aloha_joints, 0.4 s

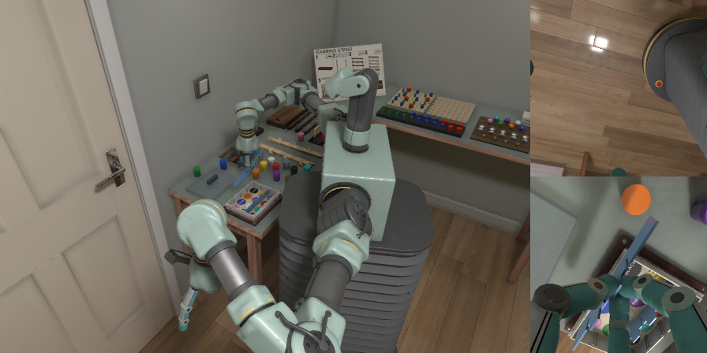R joints 84 66 -85 124 -131 113 44, 392 -329 109, 0 -4 -100, -92 40 -2, 0, tips 0 -9 146, 6 4 146, -6 4 146. L joints 133 82 -105 126 -121 138 -75, 306 402 266, 0 0 -100, 35 -94 0, 142, tips 0 82 147, 71 -41 147, -71 -41 147. Torso joints 335. Base. Camera 107 862 966, 15 -79 -60, -99 -17 -2
[2.317, 1.429, -1.841, 2.202, -2.113, 2.406, -1.314, 1.00, 0.000, 0.082, 0.147, 0.071, -0.041, 0.147, -0.071, -0.041, 0.147, 1.464, 1.157, -1.479, 2.164, -2.284, 1.978, 0.762, 0.00, 0.000, -0.009, 0.146, 0.006, 0.004, 0.146, -0.006, 0.004, 0.146, 0.335, 0.000, 0.000, 0.000]

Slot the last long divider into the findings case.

[2.318, 1.430, -1.840, 2.204, -2.112, 2.406, -1.313, 1.00, 0.000, 0.082, 0.147, 0.071, -0.041, 0.147, -0.071, -0.041, 0.147, 1.378, 0.997, -1.467, 2.304, -2.363, 1.999, 1.067, 0.01, 0.000, 0.004, 0.139, -0.009, -0.006, 0.136, 0.009, -0.006, 0.135, 0.335, 0.000, 0.000, 0.000]
